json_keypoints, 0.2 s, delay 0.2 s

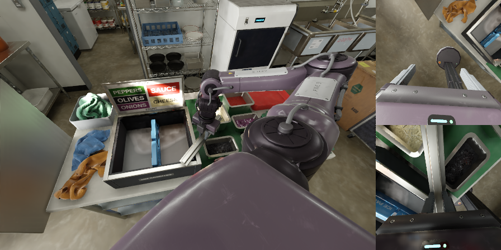R 308 -384 172, 0 0 -100, -99 -13 0, 20. L 366 251 535, 0 0 -100, 0 -100 0, 110. Base. Head -47 52. Camera 106 -57 730, 42 -45 -79, -73 -68 0
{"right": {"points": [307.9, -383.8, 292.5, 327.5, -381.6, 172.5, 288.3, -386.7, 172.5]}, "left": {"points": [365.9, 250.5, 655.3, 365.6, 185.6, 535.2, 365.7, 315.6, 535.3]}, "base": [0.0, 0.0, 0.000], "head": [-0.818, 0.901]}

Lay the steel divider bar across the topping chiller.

{"right": {"points": [373.3, -331.7, 292.7, 382.6, -327.2, 172.7, 364.4, -335.5, 172.6]}, "left": {"points": [365.7, 251.1, 655.2, 365.4, 186.0, 535.2, 365.4, 316.0, 535.1]}, "base": [-0.1, -0.2, 0.000]}
